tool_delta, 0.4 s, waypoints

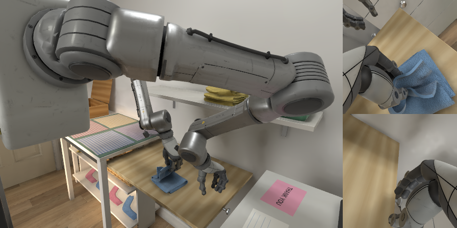R 156 483 634, 0 100 0, 86 0 52, 39, tips 14 23 134, 25 78 135, 6 79 135, -11 79 132. L 4 501 808, -9 95 30, -68 -28 68, 2, tips 18 -45 132, 24 -63 135, 7 -63 135, -11 -59 131. Base. Camera 1299, 1 29 96, 100 -2 0

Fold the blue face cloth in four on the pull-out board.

R500500500500500500501t500500500r500499500 L502478516496503500498t501485494i499510496m500505498r500500500 B500500500
